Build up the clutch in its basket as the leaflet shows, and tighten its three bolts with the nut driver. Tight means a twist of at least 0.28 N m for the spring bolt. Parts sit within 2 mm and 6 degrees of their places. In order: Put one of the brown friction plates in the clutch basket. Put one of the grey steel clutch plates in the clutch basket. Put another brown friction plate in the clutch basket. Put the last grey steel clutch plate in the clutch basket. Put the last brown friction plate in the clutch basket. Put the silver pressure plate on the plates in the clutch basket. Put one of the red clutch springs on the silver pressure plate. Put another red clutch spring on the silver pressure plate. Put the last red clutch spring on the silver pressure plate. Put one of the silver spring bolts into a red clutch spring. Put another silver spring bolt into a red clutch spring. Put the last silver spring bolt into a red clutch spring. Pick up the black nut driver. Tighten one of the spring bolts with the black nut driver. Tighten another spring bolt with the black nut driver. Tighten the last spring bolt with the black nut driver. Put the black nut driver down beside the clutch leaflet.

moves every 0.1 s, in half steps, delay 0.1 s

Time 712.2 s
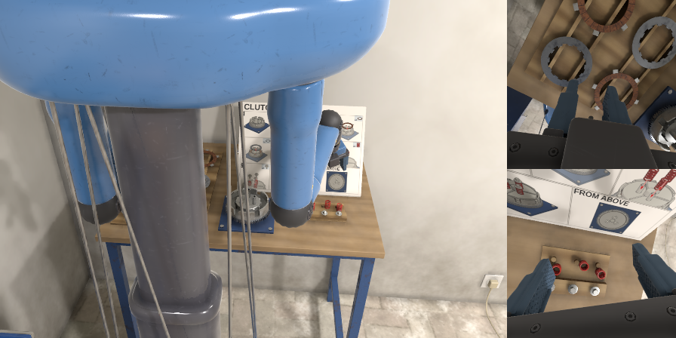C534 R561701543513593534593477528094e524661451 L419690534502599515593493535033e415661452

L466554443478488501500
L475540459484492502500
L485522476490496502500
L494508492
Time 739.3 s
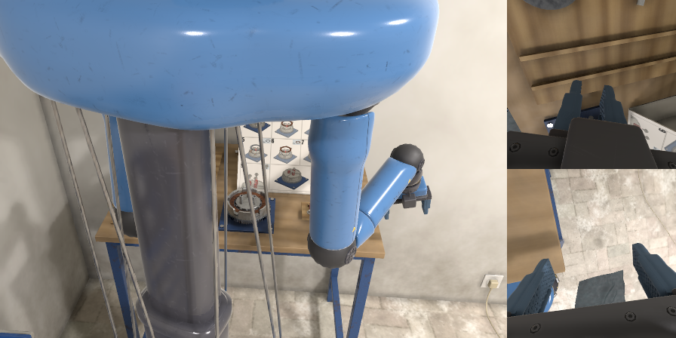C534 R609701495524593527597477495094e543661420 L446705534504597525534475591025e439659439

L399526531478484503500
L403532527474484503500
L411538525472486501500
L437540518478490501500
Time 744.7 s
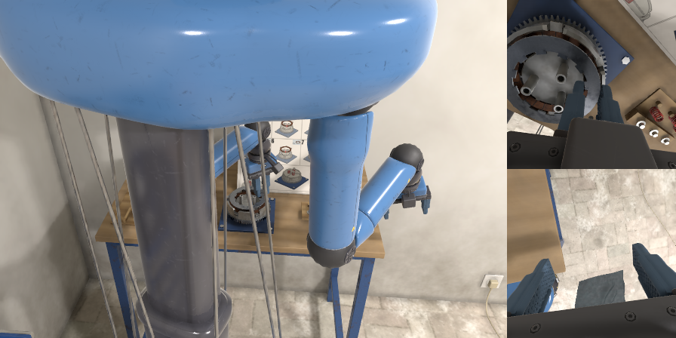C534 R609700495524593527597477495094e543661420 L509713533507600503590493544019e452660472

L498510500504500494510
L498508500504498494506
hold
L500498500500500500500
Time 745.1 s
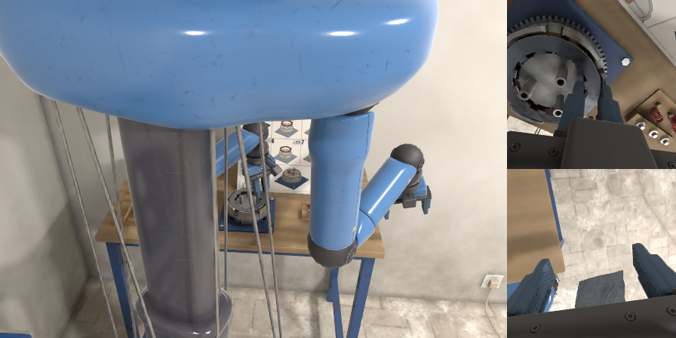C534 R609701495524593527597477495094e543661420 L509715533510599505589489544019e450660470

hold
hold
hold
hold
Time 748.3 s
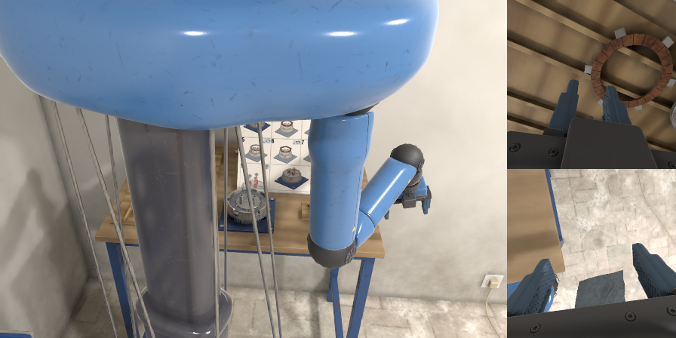C534 R609701495524593527597477495094e543661420 L420717556500600500482500598032e437659478

L482546495500498500500
L492544498
L498526500
L500508500
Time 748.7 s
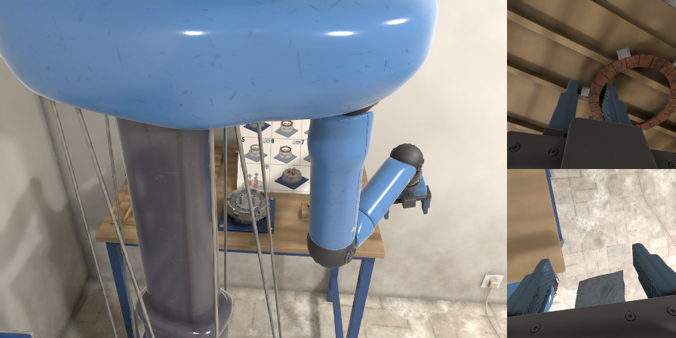C534 R609700495524593527597477495094e543661420 L417727555500600500481500598032e436659478

L500502500500500500467
hold
hold
hold
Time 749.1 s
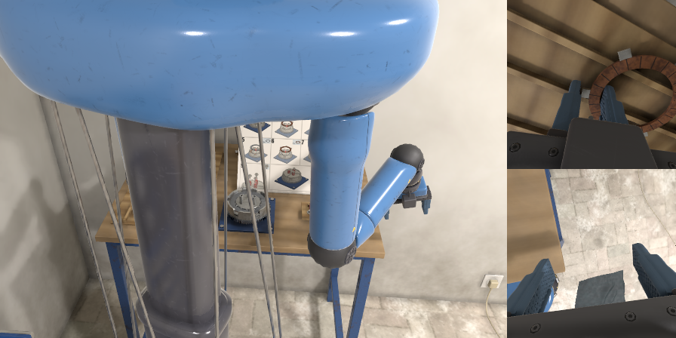C534 R609700495524593527597477495094e543661420 L417727555500600499481501598024e436659479

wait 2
L500490502
L504476500502500500500
L516458494508506500500
L534446485514512500500
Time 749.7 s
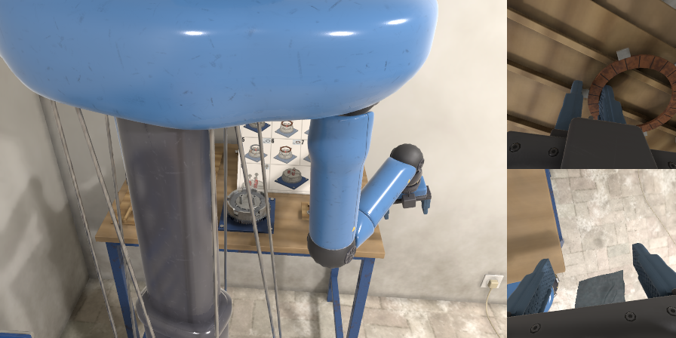C534 R609701495524593527597477495094e543661420 L417725555500600500481500598023e436659478

L561446472520518503500
L581452462524522503500
L591460457526526501500
L597466455524528501500
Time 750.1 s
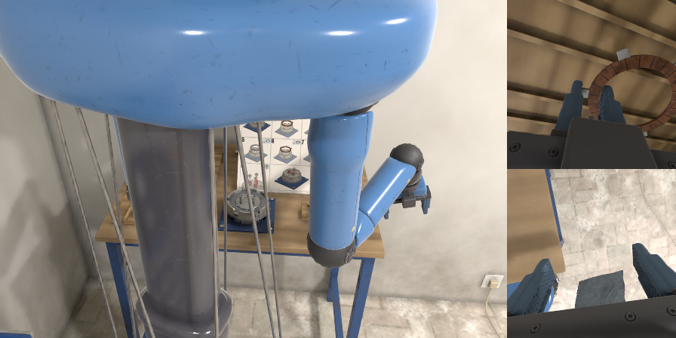C534 R609700495524593527597477495094e543661420 L429713550499599514494486599023e440661463

L597474455516530500500
L597482453510530500500
L599486451504530500500
L600490449496530500500
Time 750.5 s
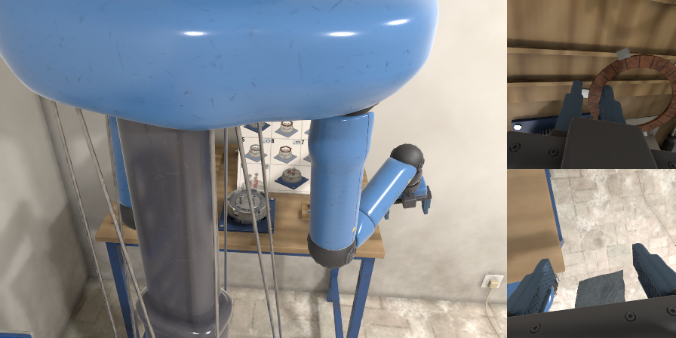C534 R609700495524593527597477495094e543661420 L450707540503596527516473595023e439660445

L600492445488530504500
L600494443484530506500
L600498443478530507500
L596504443472528509500
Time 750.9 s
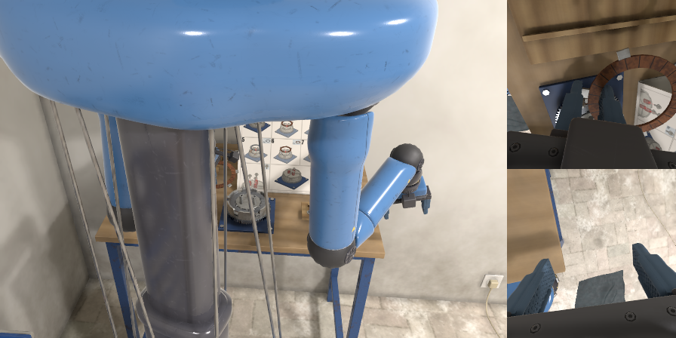C534 R609700495524593527597477495094e543661420 L472705528505598520537479590023e433660445

L581512452474524509500
L561524464478518507500
L535536479486510504500
L510538492
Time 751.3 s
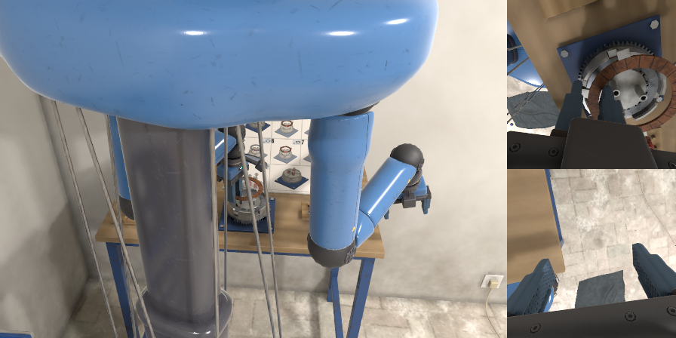C534 R609701495524593527597477495094e543661420 L489708517500600501554499584023e438661456

L500524498
hold
hold
hold
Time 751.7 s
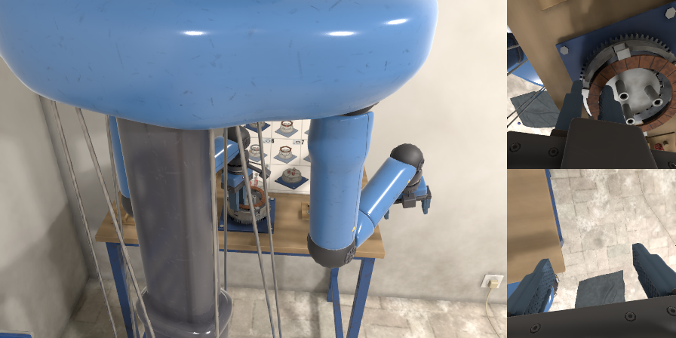C534 R609700495524593527597477495094e543661420 L491714516500600499555501584023e438661457

L502508500
L500514500502502500500
L500516500
L500514500500500500510
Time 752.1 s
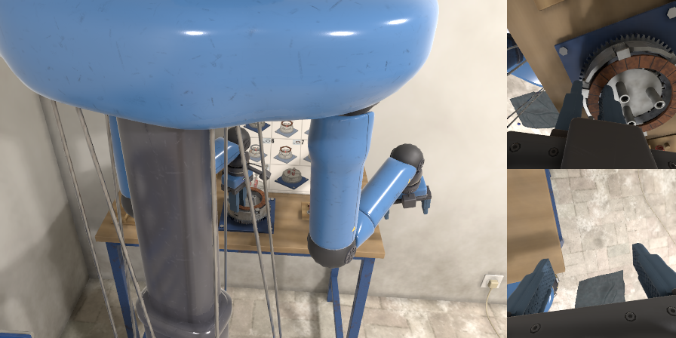C534 R609701495524593527597477495094e543661420 L491715517500600500555500583023e438661457

L500508500500500500506
L500502500
hold
hold
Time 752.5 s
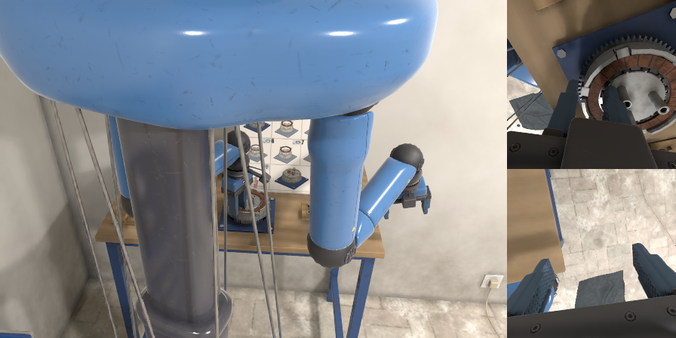C534 R609700495524593527597477495094e543661420 L491717517500600500556500583033e438661457

hold
hold
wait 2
L500468500
L496438504500502500500
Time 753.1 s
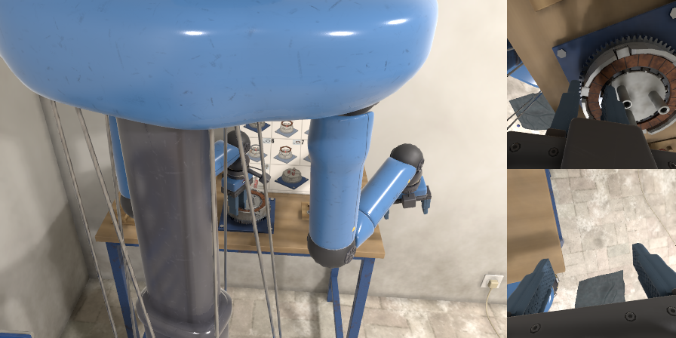C534 R609701495524593527597477495094e543661420 L491717516500600500556500583029e438661457

L483438522506512498500
L467452543512522496500
L448470565518532499500
L436484578522540499500
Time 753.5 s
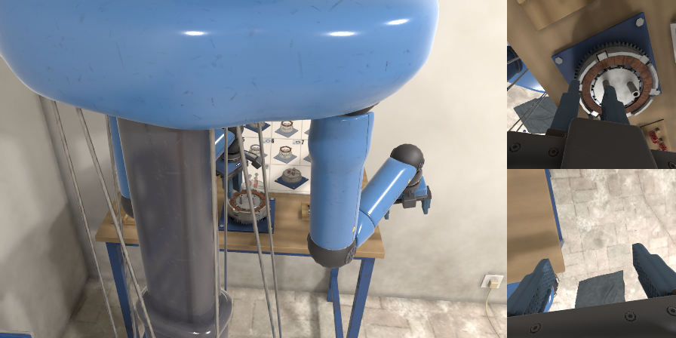C534 R609701495524593527597477495094e543661420 L486704523502600506565494575029e438661456

L430492584524544501500
L428496584524544505500
L430498584520542509500
L430500584518542511500
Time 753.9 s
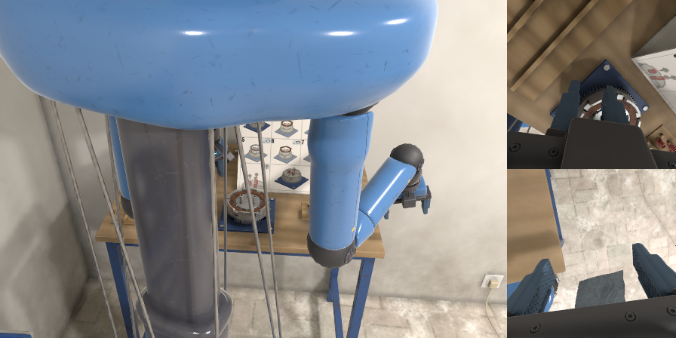C534 R609700495524593527597477495094e543661420 L470702541506598521586484548029e439661455

L430502584516544512500
L430502582514542514500
L430502582510542516500
L428502582508542516500
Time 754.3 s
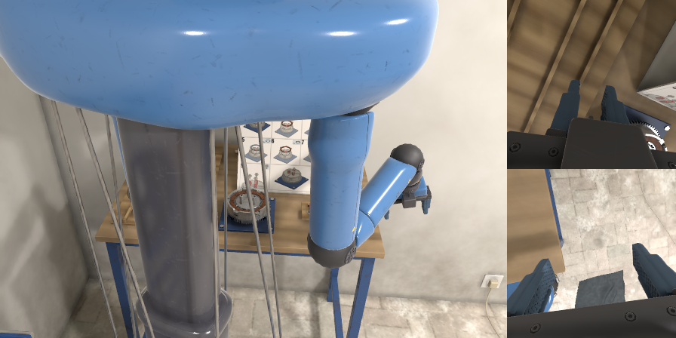C534 R609701495524593527597477495094e543661420 L455703560505595529598489517029e441661463

L428504582504542514500
L430506580502542512500
L432506578502542510500
L432508578500544508500
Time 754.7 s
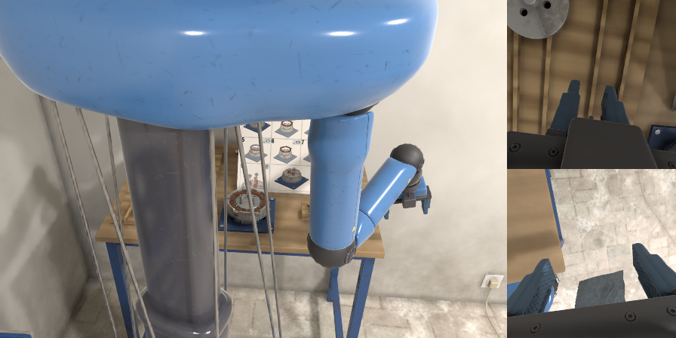C534 R609700495524593527597477495094e543661420 L439704577506595530599499484029e440659479

L432508578500544506500
L434510576500544504500
L436518572498542500500
L440522568498540498500
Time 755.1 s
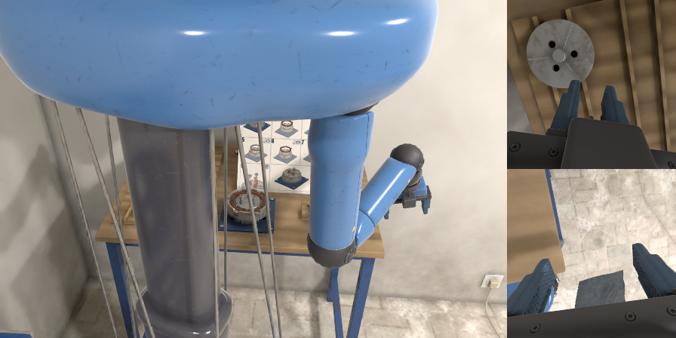C534 R609700495524593527597477495094e543661420 L424707595513596526588501452029e434652498

L457526551500530498500
L473528531502518500500
L490520514502508500500
hold
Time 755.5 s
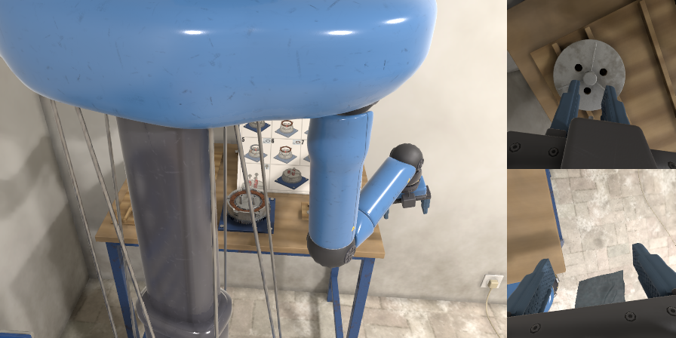C534 R609700495524593527597477495094e543661420 L416713605519596522577500436029e426641515

L500498498
hold
L500502500
L500520500500498500500
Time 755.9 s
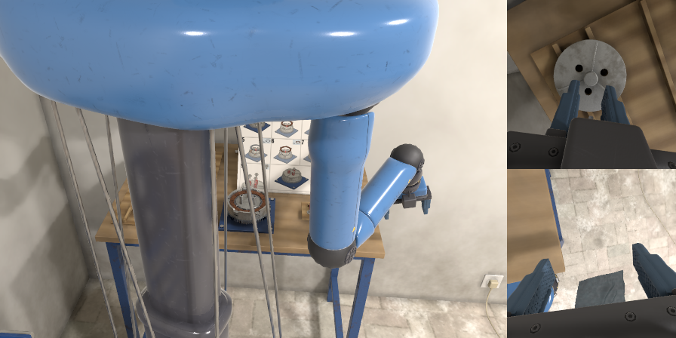C534 R609701495524593527597477495094e543661420 L416713604519595523577500436029e425640516

L500542500
L502550500500498500500
L502544502
L500528500
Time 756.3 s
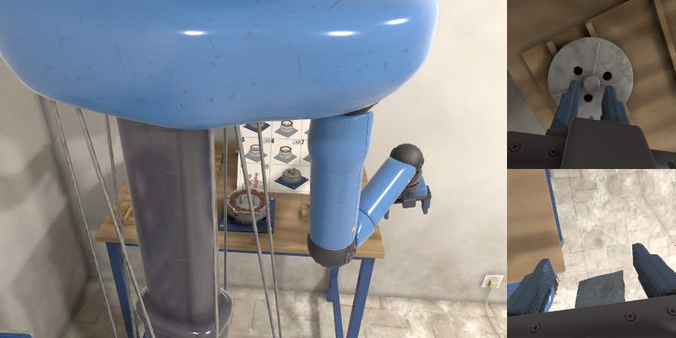C534 R609700495524593527597477495094e543661420 L416722605519595523577500437029e425638518

hold
hold
L500498500500500500471
hold
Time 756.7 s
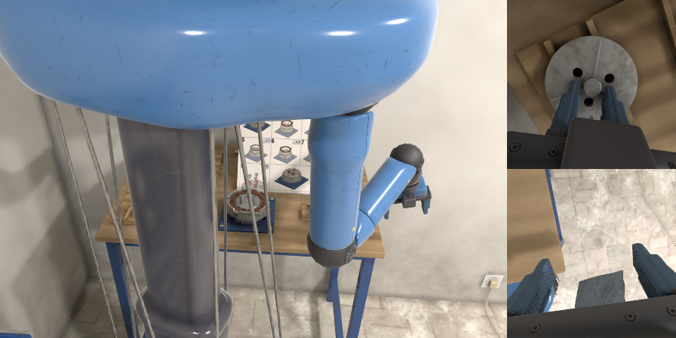C534 R609700495524593527597477495094e543661420 L416724605519595523577500437029e424636520

hold
hold
hold
hold
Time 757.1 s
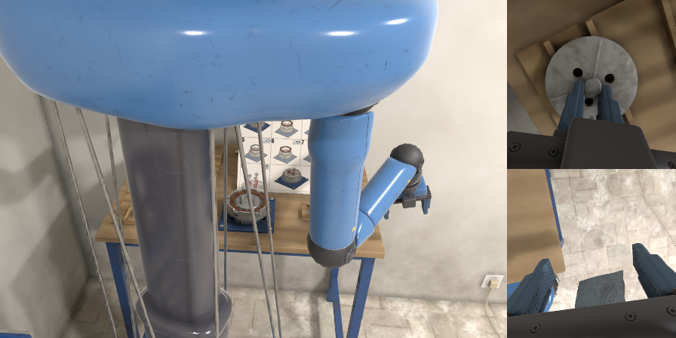C534 R609700495524593527597477495094e543661420 L416724605519595523577500437020e424636521

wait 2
L500488500
L502476498
L516464484498500502500
L533458467496502504500
L556464448494504504500
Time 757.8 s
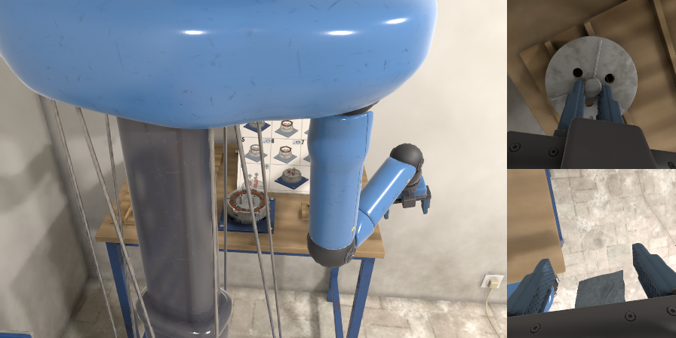C534 R609701495524593527597477495094e543661420 L417720604518596522577500437020e426640516

L570472434492504502500
L576480428490506502500
L576486428492508502500
L576486428494508500500
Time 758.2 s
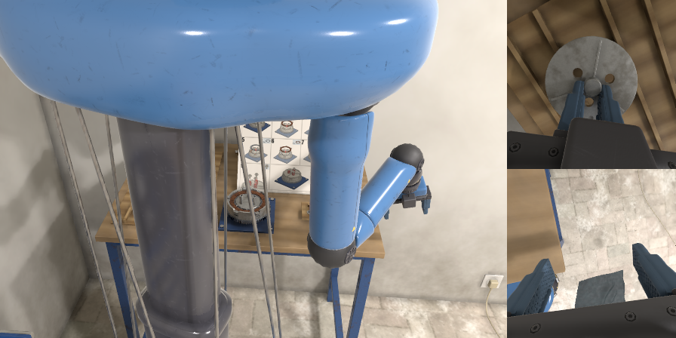C534 R609701495524593527597477495094e543661420 L431713590516597516575498434020e434650502

L576484426494510498500
L576482426496512496500
L576480426500512494500
L574478426502514492500
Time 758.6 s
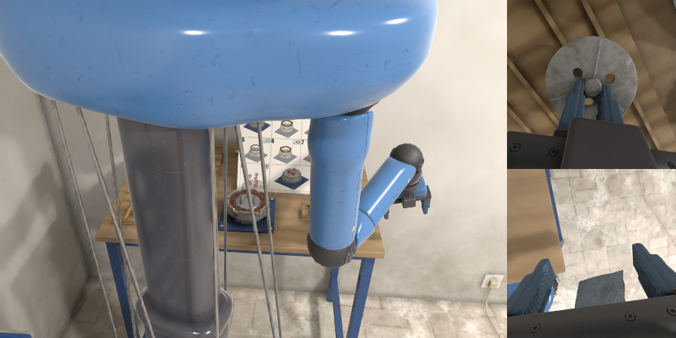C534 R609701495524593527597477495094e543661420 L448710574517598511570496429020e440657487

L574476426502516490500
L572478430504516492500
L570482432506516494500
L570484432506514494500
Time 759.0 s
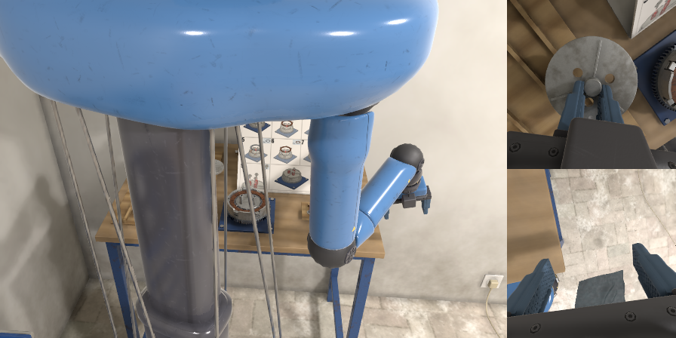C534 R609701495524593527597477495094e543661420 L464705558524597511562494422020e442660472

L572486432504514496500
L574490432504514498500
L576496430504514498500
L576500430504514500500
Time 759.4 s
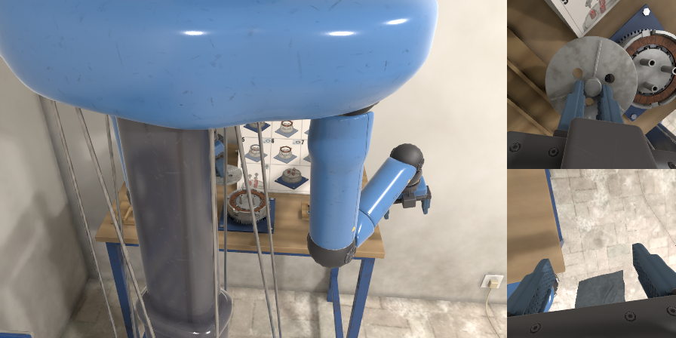C534 R609700495524593527597477495094e543661420 L479702543527596513553496415020e441661460

L572506434504512502500
L557512452504510500500
L537518469502506500500
L516512486
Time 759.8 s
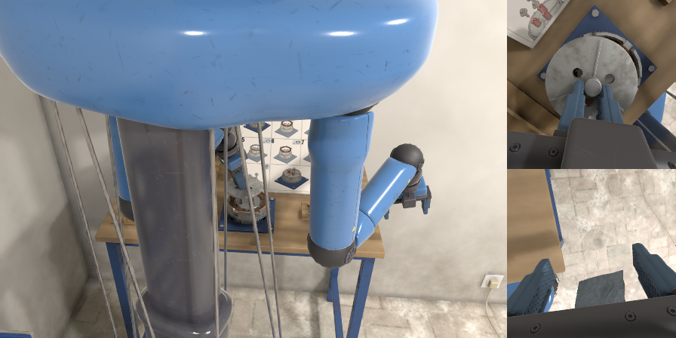C534 R609701495524593527597477495094e543661420 L494704529527595513545500411020e437661454

L504504496
hold
hold
L500504500
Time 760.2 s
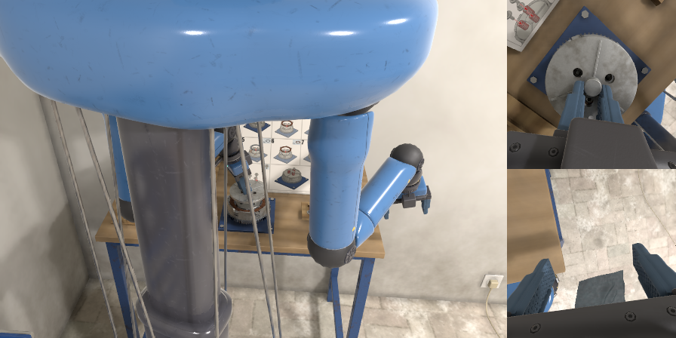C534 R609701495524593527597477495094e543661420 L497706527527595513545500410020e436661453

L500508500
L500510498
L500510498
hold
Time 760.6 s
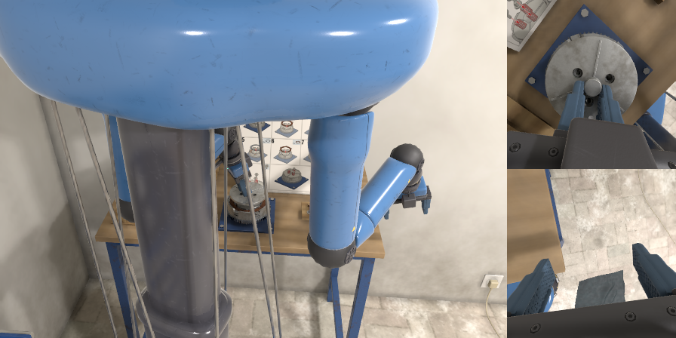C534 R609701495524593527597477495094e543661420 L497708527527595513545500410020e436661453

L498500500500502500500
L498498500
hold
hold
hold
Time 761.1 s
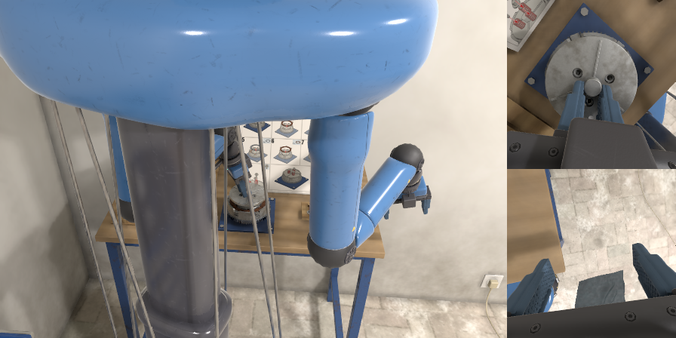C534 R609701495524593527597477495094e543661420 L496708527527596513544500410020e436661453

L500508500
L500518500
L500522498
L500518500
L500514500
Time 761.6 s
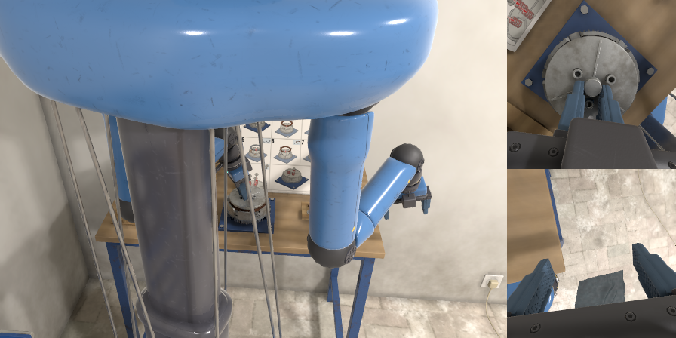C534 R609701495524593527597477495094e543661420 L497712527527595513544500410020e436661453

L500512500500500500510
L500506500500500500506
hold
hold
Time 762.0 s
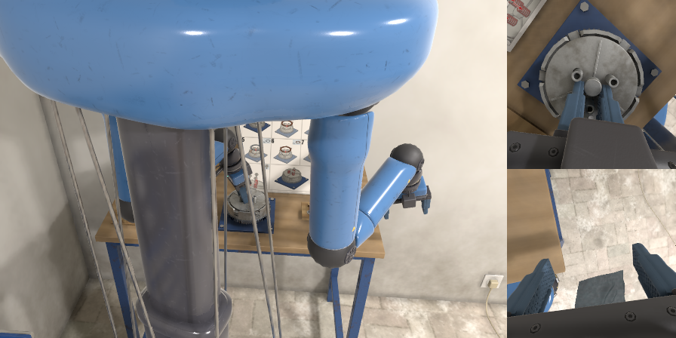C534 R609700495524593527597477495094e543661420 L497714527527596513544500410020e436661453

hold
hold
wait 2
L500500498
hold
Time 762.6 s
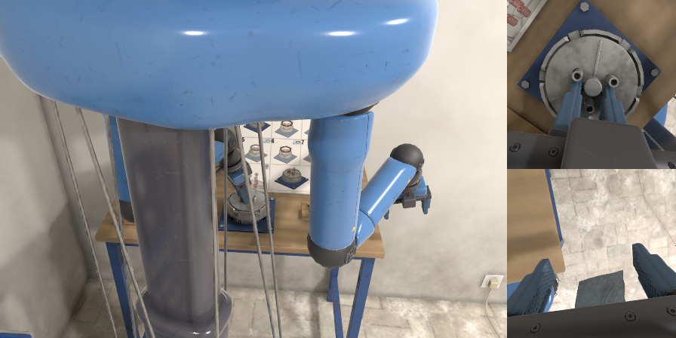C534 R609701495524593527597477495094e543661420 L497714527527596513544500410026e436661453

hold
hold
R476500515500498502460 L500474500
R449502535500494506460 L496448498
R429502548500492508460 L482440491502496502500
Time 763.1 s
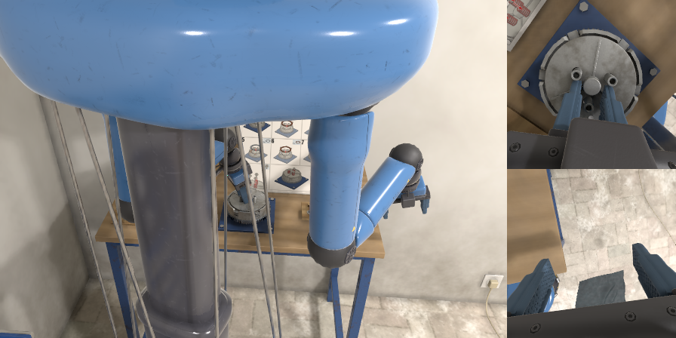C534 R607701496523593527597477496094e543661420 L497712527527596513544500410026e436661453

R416502558500490508500 L466446483504492504524
R408504561500488508460 L445458470506490504500
R408506561502488508463 L427472458508488504500
R408508561504490508500 L419484454510486506500
